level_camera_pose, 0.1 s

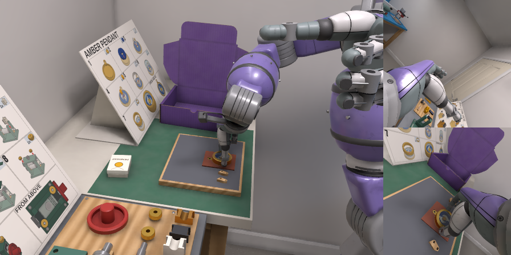R 106 502 780, -1 100 0, 1 0 100, 31, tips 13 14 124, 16 75 125, 6 45 63, -10 43 56. L 107 82 309, -94 2 -35, -35 3 94, 96, tips 15 12 123, 21 -106 124, 4 -106 125, -13 -107 122. Base. Camera 540, 2 48 88, 100 -5 0
R526626445499600500501500600031t500500500i500500500m500500500r500500500 L527520327406502465465503594096t500500500i500500500m500500500r500500500 B500500500

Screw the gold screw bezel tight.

R526626445499600500501500600016t504510499i500492499
